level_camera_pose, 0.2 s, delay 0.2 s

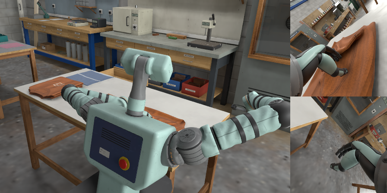R 532 626 1070, -3 100 -4, 63 5 77, 30, tips 12 18 105, 18 61 105, 3 60 105. L 29 752 1304, 29 96 7, -93 30 -22, 35, tips 13 -13 104, 18 -61 105, 3 -61 105. Base. Camera 1575, 1 40 92, 100 -3 0
R633657518497600496563505577030t500500500i500500500m500500500 L507688576529596507407530478035t500500500i500500500m500500500 B500500500

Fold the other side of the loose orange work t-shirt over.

L509688576529596507407530478056t500514500i500490500m500489501
